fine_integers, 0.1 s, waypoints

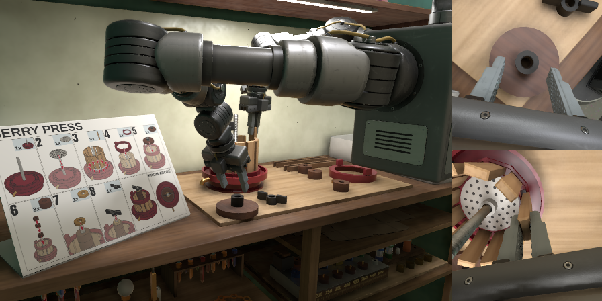R 619 10 991, 9 0 -100, 5 -100 0, 11. L 418 256 891, 16 -45 -88, -94 -34 0, 54. Base. Camera -278 831 1169, 77 -60 -20, -61 -79 2
61915,1041,99079,31365,712,1385,1103,41768,25579,89145,22918,-16052,5758,5411,0,0,0

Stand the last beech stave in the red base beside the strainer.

61782,1244,98974,31346,590,1350,0,41715,25437,89000,22950,-15929,5858,5411,3,0,-10
